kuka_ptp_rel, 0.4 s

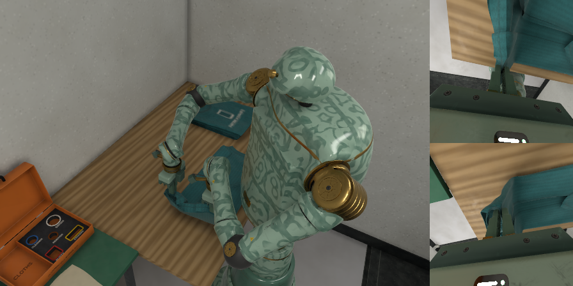R joints 50 46 -75 113 90 -103 -41, 359 -202 185, 0 0 -100, -68 -73 0, 6. L joints 44 -1 -87 102 89 -128 99, 230 -81 187, 0 0 -100, -68 -73 0, 6. Torso joints 503. Base. Camera 494 666 1203, -24 -71 -66, -96 27 6

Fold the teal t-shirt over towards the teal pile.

R: PTP_REL {A1 0.67, A2 -1.77, A3 -0.19, A4 -1.53, A5 0.44, A6 -0.52, A7 -0.92}
R: GRIP(7.5)
L: PTP_REL {A1 0.11, A2 0.85, A3 0.33, A4 0.35, A5 -0.05, A6 0.30, A7 0.64}
L: GRIP(4.3)
SET_base({forward -1.9, left 0.9, turn_left -1.29})
